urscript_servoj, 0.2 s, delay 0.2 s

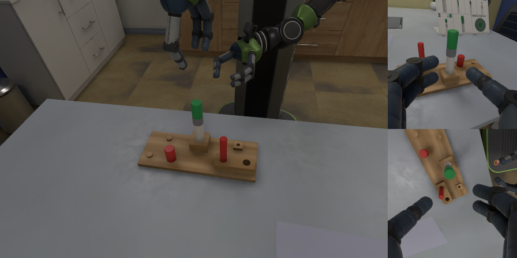R joints -24 22 95 -17 -85 -154, 590 -20 289, -8 1 -100, -99 9 8, 50, tips 0 -34 145, 12 33 146, -12 33 147. L joints -34 -21 85 136 -24 -45, 448 3 149, 97 -18 -16, -18 -98 0, 34, tips 0 26 145, 12 -25 147, -12 -25 147. Torso joints 737. Base. Camera 978 182 520, -62 -34 -71, -41 91 -8
servoj([-0.4230, 0.3862, 1.6558, -0.2880, -1.4859, -2.6857]) # right
rq_move(153) # right
set_thumb([0.000, -0.034, 0.145]) # right
set_index([0.012, 0.033, 0.146]) # right
set_middle([-0.012, 0.033, 0.147]) # right
servoj([-0.5941, -0.3614, 1.4904, 2.3811, -0.4245, -0.7921]) # left
rq_move(186) # left
set_thumb([0.000, 0.026, 0.145]) # left
set_index([0.012, -0.025, 0.147]) # left
set_middle([-0.012, -0.025, 0.147]) # left
set_torso([0.737])
set_base([0.000, 0.000, 0.0000])

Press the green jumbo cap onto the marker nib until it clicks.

halt
